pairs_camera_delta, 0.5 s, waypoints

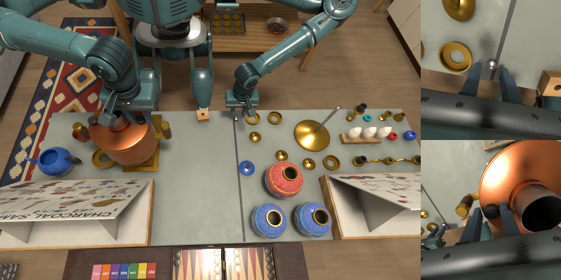R -183 -56 584, -2 43 90, -100 -2 -1, 30. L 106 -101 857, -2 44 90, -100 2 -3, 31. Base. Camera 770, 2 -44 -90

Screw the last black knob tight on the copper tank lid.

R: position x=-1 y=+0 z=+1 rotation rx=+0.3 ry=-3.9 rz=-8.0 grip=-12 | L: position x=+0 y=+0 z=+0 | base forward=+0 left=+0 turn_left=+0.0
